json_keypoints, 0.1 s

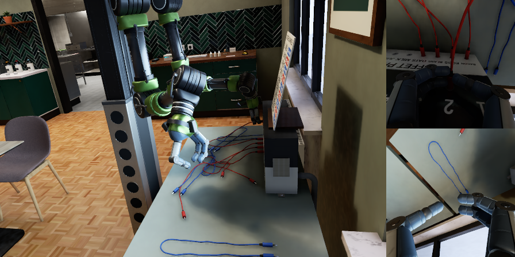R 321 -538 297, 15 -6 -99, 47 88 2, 24, tips 0 -21 129, 12 20 130, -12 20 131. L 491 150 151, 18 -4 -98, 4 100 -3, 4, tips 0 11 126, 12 -9 130, -12 -11 130. Base. Camera 510 -1214 679, -24 90 -36, 97 21 -11
{"right": {"points": [302.7, -531.0, 415.7, 310.2, -557.2, 296.7, 330.9, -518.1, 297.6], "thumb": [0.0, -21.1, 129.3], "index": [11.5, 20.2, 130.4], "middle": [-11.5, 20.2, 130.5]}, "left": {"points": [469.3, 155.3, 269.1, 491.7, 162.1, 150.9, 490.7, 138.5, 151.7], "thumb": [0.0, 11.0, 125.7], "index": [11.5, -8.7, 129.9], "middle": [-11.5, -10.7, 130.5]}, "base": [0.0, 0.0, 0.000]}

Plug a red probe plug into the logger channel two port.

{"right": {"points": [302.3, -530.9, 415.8, 309.8, -557.3, 296.9, 330.7, -517.8, 297.8], "thumb": [0.0, -21.4, 130.0], "index": [11.5, 20.5, 130.5], "middle": [-11.5, 20.5, 130.6]}, "left": {"points": [469.6, 157.4, 268.8, 491.6, 168.1, 150.2, 490.3, 136.9, 151.3], "thumb": [0.0, 18.0, 128.7], "index": [11.5, -16.7, 129.9], "middle": [-11.5, -16.7, 130.5]}}
